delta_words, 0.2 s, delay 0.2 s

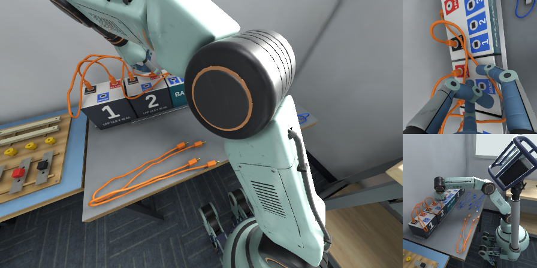R -176 251 487, 21 82 54, -30 58 -76, 30, tips 0 29 102, 18 10 146, -18 10 147. Base. Camera 448, 0 81 59, 100 0 0

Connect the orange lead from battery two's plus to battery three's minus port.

R right 5 down 20 away 6 tipaway 0 close 1t500500500i500500500m499500500 B500500500
